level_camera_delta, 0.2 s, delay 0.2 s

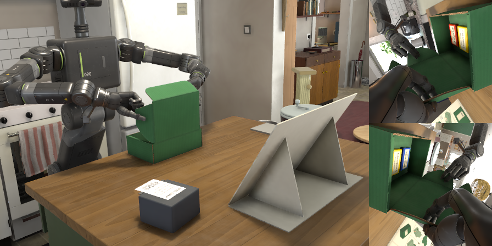R -156 351 1286, 78 43 -45, 50 1 87, 0, tips 15 42 122, 22 54 123, 9 57 123, -10 43 56, -22 42 51. L 37 352 1466, 39 43 -81, 90 -1 43, 0, tips 14 -42 122, 22 -54 123, 3 -58 124, -10 -43 56, -22 -42 51. Base. Camera 521, -1 28 96, 100 4 0

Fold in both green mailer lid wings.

R501501505500516500500t504526487i498487494m496485492r500499500l501499500 L497500500499483500500t504474486i498513493m502515493r500500500l501501501 B500500500
